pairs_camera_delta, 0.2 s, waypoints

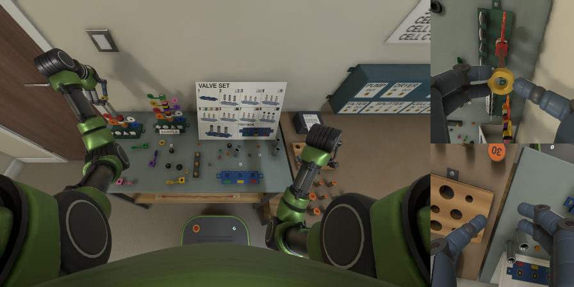R 389 70 694, 0 50 87, -92 33 -19, 38, tips 0 -28 145, 12 27 147, -12 27 147. L -505 -202 744, 0 49 87, 1 -87 49, 22, tips 0 20 129, 12 -19 130, -12 -20 131. Base. Head 0 60. Camera 1551, 0 -50 -87

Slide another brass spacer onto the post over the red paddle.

R: position x=+0 y=+0 z=+0 grip=-1 thumb thumb_x=+0 thumb_y=+0 thumb_z=+0 index index_x=+0 index_y=+0 index_z=+0 middle middle_x=+0 middle_y=+0 middle_z=+0 | L: position x=-1 y=+12 z=+20 rotation rx=+0.0 ry=+0.1 rz=-0.4 grip=-15 thumb thumb_x=+0 thumb_y=-6 thumb_z=-3 index index_x=+0 index_y=+6 index_z=-2 middle middle_x=+0 middle_y=+7 middle_z=-3 | base forward=+0 left=+0 turn_left=+0.0
